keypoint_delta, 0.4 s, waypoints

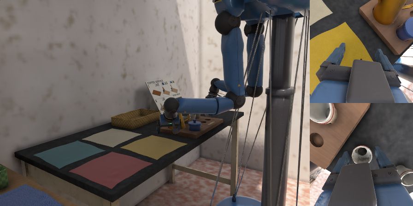R 379 415 1753, -26 96 -6, -23 0 97, 79. L 58 390 1267, -6 74 67, 100 0 9, 94. Base. Camera 1255, -1 18 98, 100 3 0

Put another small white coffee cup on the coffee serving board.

R500500500498500508502500493 L501499501498501499498501497 B500500500
